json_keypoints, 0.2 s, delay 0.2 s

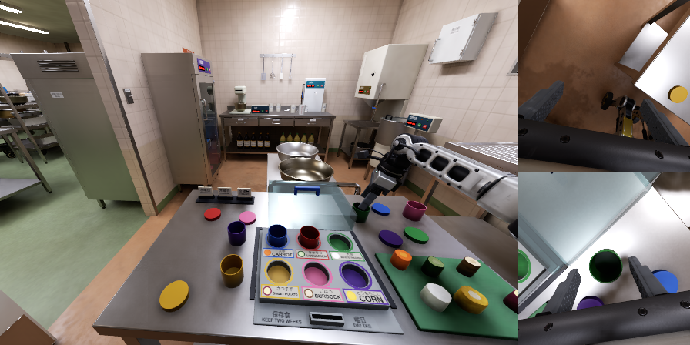R 588 -395 82, 17 22 -96, 80 -60 0, 69. L 307 428 219, 14 4 -99, 26 -96 -1, 110. Base. Camera 132 -6 428, 89 -6 -45, -7 -100 0
{"right": {"points": [567.5, -421.6, 197.5, 552.1, -368.1, 82.2, 623.4, -422.0, 82.3]}, "left": {"points": [291.1, 422.9, 337.4, 324.5, 365.5, 218.2, 290.4, 490.9, 219.1]}, "base": [0.0, 0.0, 0.000]}

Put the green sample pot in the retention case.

{"right": {"points": [567.7, -422.1, 163.2, 552.7, -368.5, 47.9, 624.0, -422.5, 48.2]}, "left": {"points": [290.8, 422.7, 337.3, 324.3, 365.3, 218.1, 290.2, 490.7, 219.0]}}
